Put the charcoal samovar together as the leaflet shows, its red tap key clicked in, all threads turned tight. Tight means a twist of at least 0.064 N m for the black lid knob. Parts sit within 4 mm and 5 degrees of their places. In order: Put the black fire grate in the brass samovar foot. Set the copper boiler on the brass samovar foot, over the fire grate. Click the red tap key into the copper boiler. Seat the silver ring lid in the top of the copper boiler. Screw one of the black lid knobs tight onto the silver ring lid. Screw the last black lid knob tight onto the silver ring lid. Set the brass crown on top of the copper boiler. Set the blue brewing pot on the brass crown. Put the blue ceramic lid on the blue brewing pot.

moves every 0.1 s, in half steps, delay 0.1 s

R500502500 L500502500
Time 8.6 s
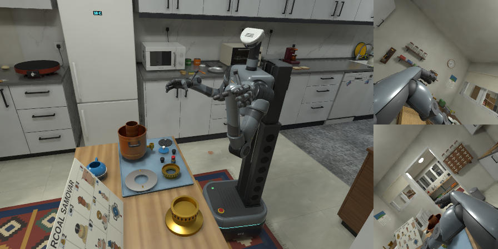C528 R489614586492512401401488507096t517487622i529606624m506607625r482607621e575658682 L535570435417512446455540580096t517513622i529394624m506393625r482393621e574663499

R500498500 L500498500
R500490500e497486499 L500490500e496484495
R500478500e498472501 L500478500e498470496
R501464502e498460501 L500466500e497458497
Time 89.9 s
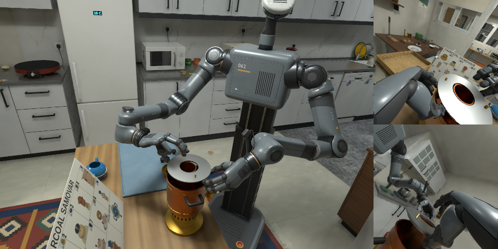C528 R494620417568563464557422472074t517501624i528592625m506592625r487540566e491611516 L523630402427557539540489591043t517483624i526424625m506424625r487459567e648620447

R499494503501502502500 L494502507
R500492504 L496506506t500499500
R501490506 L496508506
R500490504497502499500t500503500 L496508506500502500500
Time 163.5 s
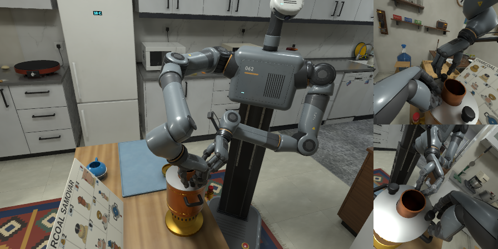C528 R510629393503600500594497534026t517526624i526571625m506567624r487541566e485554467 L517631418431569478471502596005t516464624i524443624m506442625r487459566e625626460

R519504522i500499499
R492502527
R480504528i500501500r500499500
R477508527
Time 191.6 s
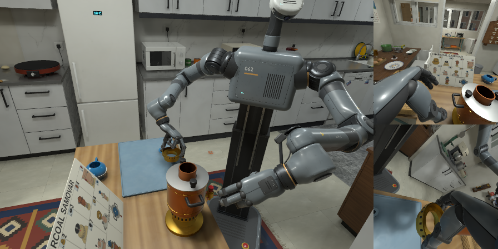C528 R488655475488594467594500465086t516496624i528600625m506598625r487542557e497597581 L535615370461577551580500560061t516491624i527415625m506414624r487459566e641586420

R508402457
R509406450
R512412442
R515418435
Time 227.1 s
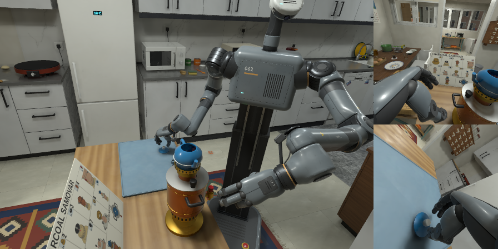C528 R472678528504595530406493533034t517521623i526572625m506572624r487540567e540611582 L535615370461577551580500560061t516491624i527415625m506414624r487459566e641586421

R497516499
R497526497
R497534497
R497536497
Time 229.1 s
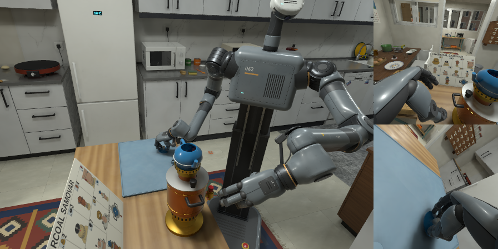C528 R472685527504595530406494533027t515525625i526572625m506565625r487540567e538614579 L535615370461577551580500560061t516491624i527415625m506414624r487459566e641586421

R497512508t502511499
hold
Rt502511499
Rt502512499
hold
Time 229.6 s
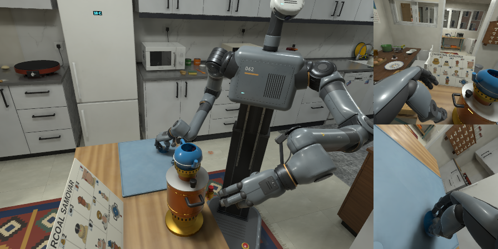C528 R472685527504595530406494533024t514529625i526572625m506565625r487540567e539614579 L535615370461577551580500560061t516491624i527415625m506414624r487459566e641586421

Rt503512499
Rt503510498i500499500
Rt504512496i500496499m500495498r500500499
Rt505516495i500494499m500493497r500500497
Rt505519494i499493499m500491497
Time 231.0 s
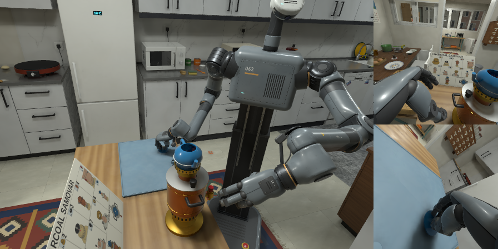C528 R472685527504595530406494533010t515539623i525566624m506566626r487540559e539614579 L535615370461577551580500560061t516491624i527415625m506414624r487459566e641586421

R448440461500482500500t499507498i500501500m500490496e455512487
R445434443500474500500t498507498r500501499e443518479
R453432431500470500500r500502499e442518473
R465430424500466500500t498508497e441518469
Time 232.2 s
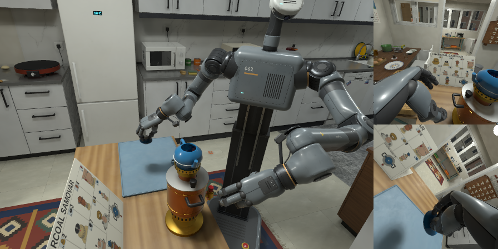C528 R457640482483595526407493465012t515537623i525568624m506565625r487542558e508617568 L535615370461577551580500560061t516491624i527415625m506414624r487459566e641586421

R518436416497456499500t499507498i500499500e427506414
R520436417499456498500e431504406
R523436418499456498500t499508498m500493498e433502396
R527436416497456499500t500510497i500499500m500492497r500501499
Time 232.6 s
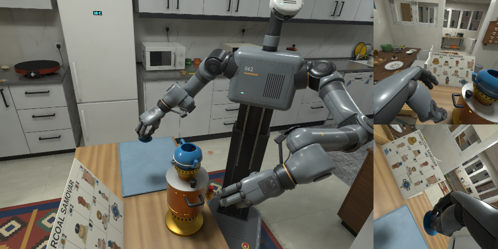C528 R461627465477595519420493440012t515537623i525567624m506566625r487542558e496617557 L535615370461577551580500560061t516491624i527415625m506414624r487459566e641586421

R531438417497458499500t500511497i500498500
R535438419497458499500t501512496m500490496
R537440420497458499500t500510497m500491497r500500499
R544442420499460498500t500511496m500490496
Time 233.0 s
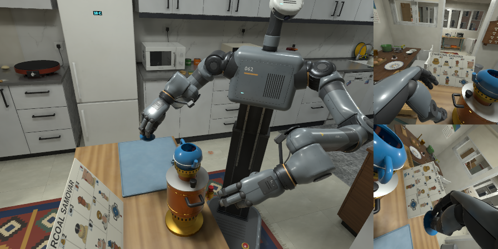C528 R468611444471595510447492416010t514539623i525565624m506566625r486543557e486616541 L535615370461577551580500560061t516491624i527415625m506414624r487459566e641586421

R548444420499462498500t500512496i500499499m500489496
R553448422497462499500
R562452427497464499500
R572460436497468499500
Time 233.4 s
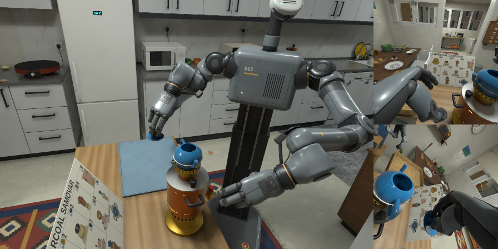C528 R479598426470595501474492404010t514539623i525564623m506566625r486542557e480611521 L535615370461577551580500560061t516491624i527415625m506414624r487459566e641586421

R581470445497470499500
R584486463497474499500t500510497
R576504484499482498500t500511496
R557516501499488498500t500509497i500501501m500490496
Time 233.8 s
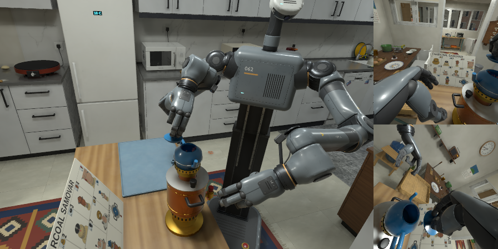C528 R497592413470595494495492400010t514539623i525564623m506566625r486542557e480608506 L535615370461577551580500560061t516491624i527414625m506414624r487459566e641586421

R532522508t500508497
R512522508t500504499i500503501m500493498
hold
R497506503r500500501
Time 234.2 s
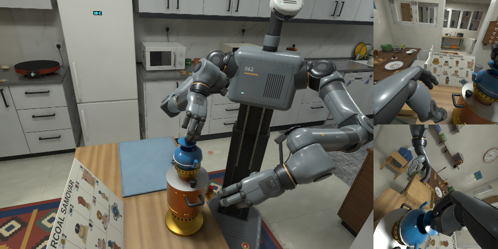C528 R506595413471595492500492400011t514538623i525565624m506566625r486542557e482609505 L535615370461577551580500560061t516491624i527415625m506414624r487459566e641586421

Rt501506498
R495504504499500498500
hold
hold
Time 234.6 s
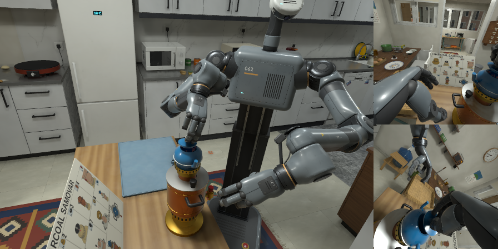C528 R506596412471595492500491400012t515537624i525567624m506566626r486542558e482610505 L535615370461577551580500560061t516491624i527415625m506414624r487459566e641586420

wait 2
R495502504
hold
R495502504
hold
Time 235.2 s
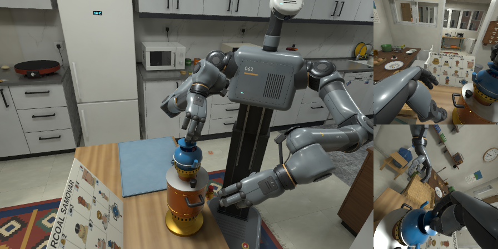C528 R505595413471595492500491400012t515537624i525567624m506566626r486543558e482610505 L535615370461577551580500560061t516491624i527415625m506414624r487459566e641586421

hold
R497504503504500498500
R502506504509500496500
R503510503511500495500
R503512503511500495500
R502516504
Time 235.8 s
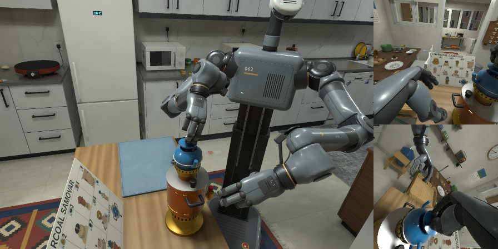C528 R506596413473596497500497400012t515537624i525567624m506566626r486543558e483609503 L535615370461577551580500560061t516491624i527415625m506414624r487459566e641586421

R498520505503500497500
R495520504
R495516504
hold
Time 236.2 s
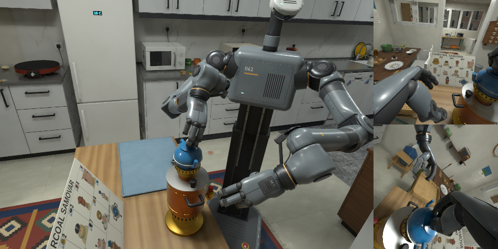C528 R507600413475597500500500400012t515537624i525567624m506566626r486543558e483610503 L535615370461577551580500560061t516491624i527415625m506414624r487459566e641586421

R497504503500500500500
Rt499508498i500499500m500493497
Rt500509497m500492497
Rt500507498m500494498
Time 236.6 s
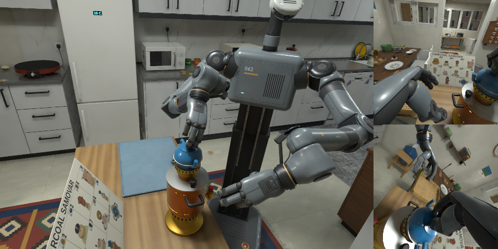C528 R507600413474597500500500400012t515537624i525567624m506566626r486543558e483610504 L535615370461577551580500560061t516491624i527415625m506414624r487459566e641586421

Rt500502499m500498499
Rt500499500i500501500m500501500
Rt500498500i500502500m500501500
Rt501498500i500503500m500502500
Rt500497500i500504500m500502500
Rt501493500i501507500m500505500r500499501
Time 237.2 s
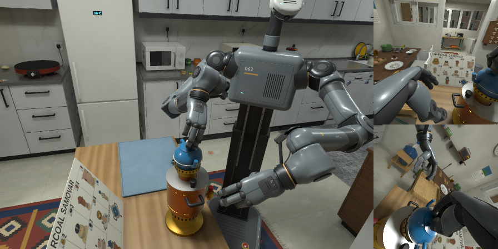C528 R507600413474597500500500400016t514535624i525568624m506567626r486543558e483610504 L535615370461577551580500560061t516491624i527415625m506414624r487459566e641586421

Rt501490500i501507500m500503499r500499505
Rt502491500i500504501m500501499r500499505
Ri500500501m500499499r500499506
Ri500497500r500499505
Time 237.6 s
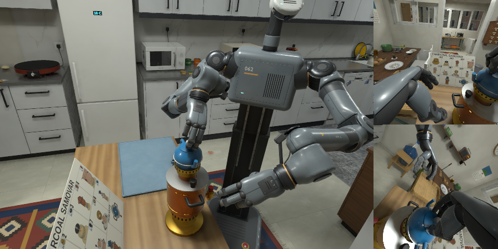C528 R507600413474597500500500400028t515528624i526575624m506571625r487541560e483610504 L535615370461577551580500560061t516491624i527415625m506414624r487459566e641586421

Ri500496500m500499500
Ri500496500
Ri500496500
hold
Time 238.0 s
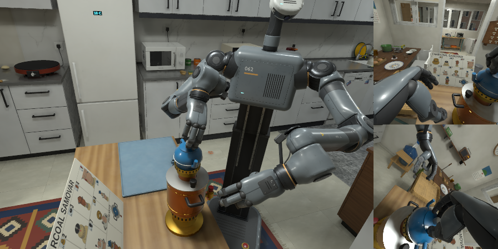C528 R507600413474597500500500400030t516524624i526572625m506570625r487540566e483610504 L535615370461577551580500560061t516491624i527415625m506414624r487459566e641586421

hold
R493470505e501474447
R484442509
R449446522e478456464
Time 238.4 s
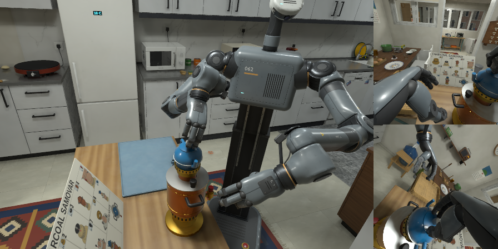C528 R506598413474597500500500400029t516524624i526569625m506570625r487540566e483609502 L535615370461577551580500560061t516491624i527415625m506414624r487459566e641586421

R413468536e461460506
R390488544
R388504544
R399514540
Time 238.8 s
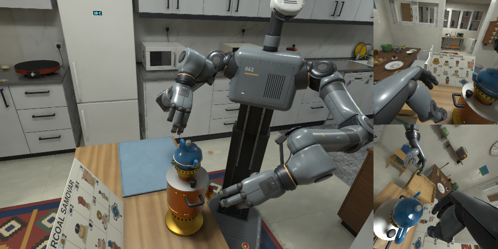C528 R492589418474597500500500400028t516524624i526569625m506570625r487540566e476604509 L535615370461577551580500560061t516491624i527415625m506414624r487459566e641586421

R420518533
R441518524
R460518518
R476512510
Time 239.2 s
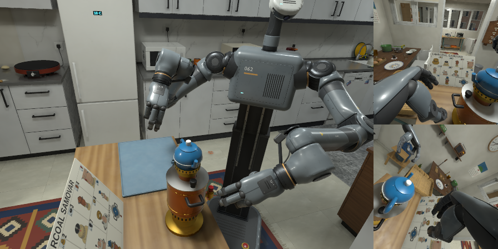C528 R474592425474597500500500400028t516524624i526569625m506570625r487540566e475606520 L535615371461577551580500560061t516491624i527415625m506414624r487459566e641586420

hold
hold
hold
hold
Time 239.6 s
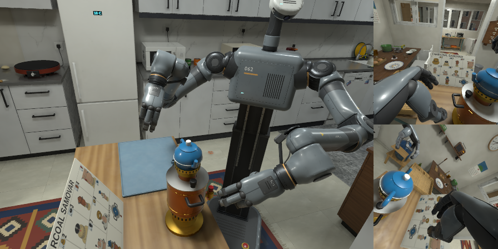C528 R471593426474597500500500400028t516524624i526569625m506570625r487540566e475606521 L535615370461577551580500560061t516491624i527415625m506414624r487459566e641586421

R498504505499500498500
R498504505
hold
hold
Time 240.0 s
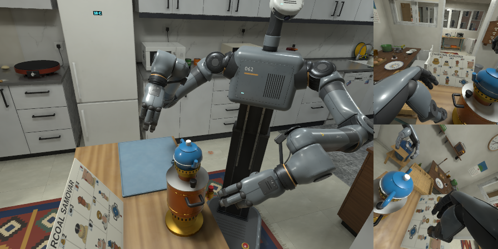C528 R471593426474597500500500400028t516524624i526569625m506570625r487540566e475606521 L535615370461577551580500560061t516491624i527415625m506414624r487459566e641586421

hold
hold
hold
hold
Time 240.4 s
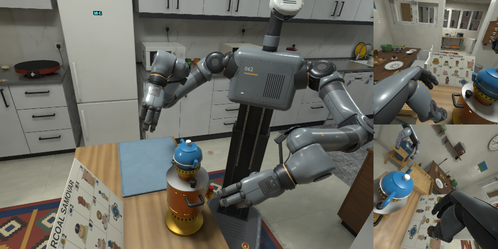C528 R471593426474597500500500400028t516524624i526569625m506570625r487540566e475606521 L535615370461577551580500560061t516491624i527415625m506414624r487459566e641586421

hold
hold
hold
hold
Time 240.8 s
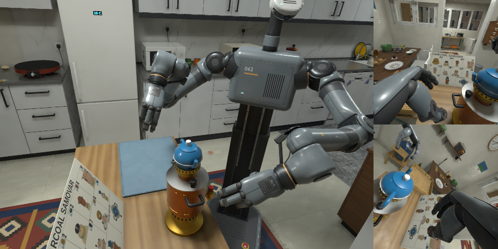C528 R471593426474597500500500400028t516524624i526569625m506570625r487540566e475606521 L535615370461577551580500560061t516491624i527415625m506414624r487459566e641586421

done
